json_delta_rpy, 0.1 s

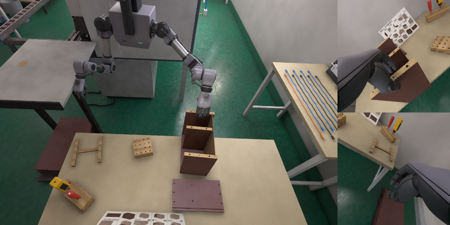R 463 -278 910, 0 1 -100, 100 -1 0, 17, tips 15 31 124, 22 63 125, 5 63 125, -11 40 66, -27 37 59. L 561 545 1052, 4 -1 -100, -100 3 -4, 34, tips 15 -22 124, 23 -72 125, 5 -71 125, -13 -71 122, -33 -72 110. Base. Camera 1210 454 1855, -60 -8 -79, -18 98 3

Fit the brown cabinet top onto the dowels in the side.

{"right": {"grip": 0.18}, "left": {"position": {"x": -4.6, "y": -12.9, "z": 9.5}, "rotation": {"roll": -0.2, "pitch": 0.1, "yaw": 0.0}}}
